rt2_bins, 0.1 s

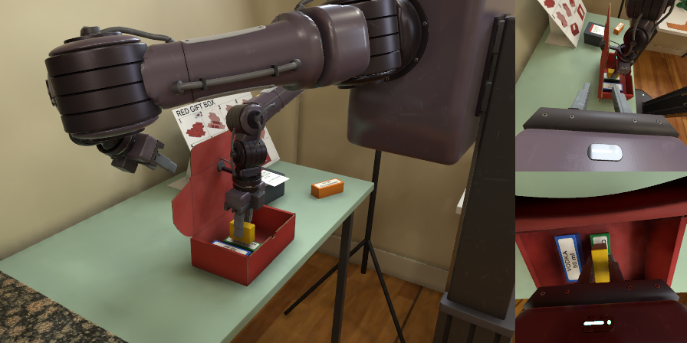R 437 -17 62, 9 1 -100, 9 -100 0, 24. L 499 176 280, 4 -77 -64, -99 -10 6, 40. Base. Camera -161 763 632, 53 -75 -39, -81 -58 1

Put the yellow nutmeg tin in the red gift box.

0 128 128 126 127 129 128 175 128 128 128 128 128 128 161 128 128 128
